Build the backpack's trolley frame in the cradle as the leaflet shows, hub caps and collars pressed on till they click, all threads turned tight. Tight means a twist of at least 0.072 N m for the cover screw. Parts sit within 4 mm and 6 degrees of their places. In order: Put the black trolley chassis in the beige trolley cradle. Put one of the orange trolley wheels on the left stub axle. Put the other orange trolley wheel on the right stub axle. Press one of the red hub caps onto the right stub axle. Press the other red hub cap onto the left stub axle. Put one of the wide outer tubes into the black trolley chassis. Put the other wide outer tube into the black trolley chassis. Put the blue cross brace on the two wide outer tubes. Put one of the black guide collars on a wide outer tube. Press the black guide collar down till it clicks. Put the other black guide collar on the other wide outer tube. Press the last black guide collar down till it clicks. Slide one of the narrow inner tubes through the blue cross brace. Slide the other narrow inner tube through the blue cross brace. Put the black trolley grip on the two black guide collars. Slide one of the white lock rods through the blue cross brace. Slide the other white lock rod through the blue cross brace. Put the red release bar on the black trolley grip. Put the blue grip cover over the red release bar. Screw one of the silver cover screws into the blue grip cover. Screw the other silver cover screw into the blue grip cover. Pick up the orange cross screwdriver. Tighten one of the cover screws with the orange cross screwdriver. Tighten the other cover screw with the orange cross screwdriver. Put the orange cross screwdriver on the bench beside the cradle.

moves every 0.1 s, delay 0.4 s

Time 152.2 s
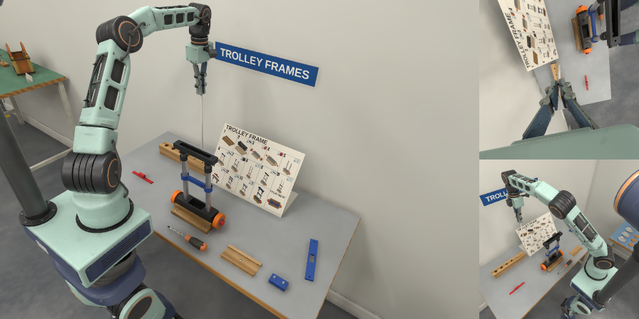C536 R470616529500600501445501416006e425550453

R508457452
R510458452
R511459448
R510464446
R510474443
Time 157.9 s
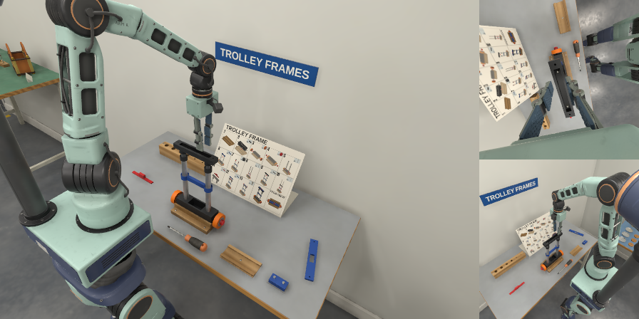C536 R471641474501600500445500416036e422530413

R458514545
R460522543
R463532537
R465541532e482520537
R467546528
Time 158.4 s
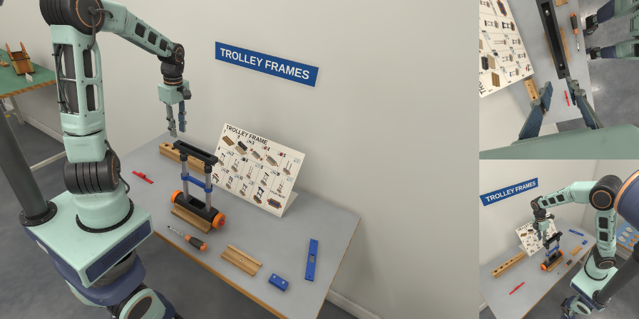C536 R445645497501600499445500416036e415534426

R468549525
R470551522
R471553521501501501500
R471554521
R472553520
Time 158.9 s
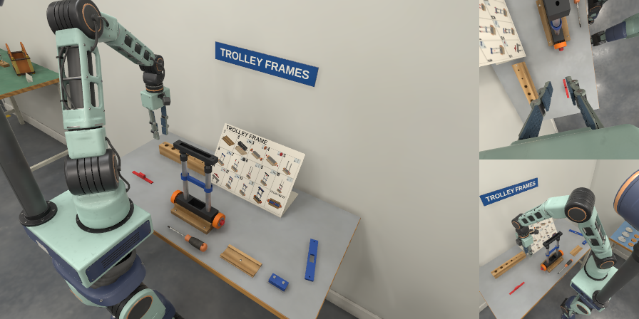C536 R424667514501600499445499416036e405545446

R473553519
R472554519
R472554519
R474551518
R480545514
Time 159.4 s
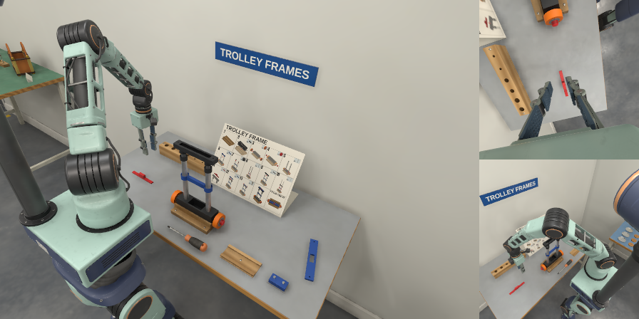C536 R409693523500600498444499417036e397564463

R488534509
R496519505
R499506502
hold
hold
